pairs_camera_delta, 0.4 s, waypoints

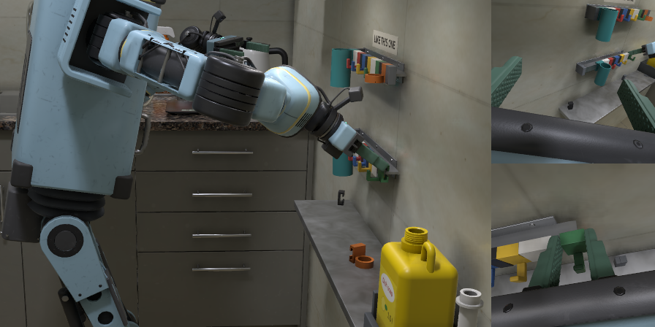R 270 -3 1448, 80 56 22, 9 26 -96, 27. L 19 -310 1975, 81 23 -55, -59 28 -76, 110. Base. Camera 572, 2 -97 -25

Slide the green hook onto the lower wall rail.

R: position x=-2 y=-5 z=+20 grip=-27 | L: position x=+0 y=+0 z=+0 | base forward=+0 left=+0 turn_left=+0.0
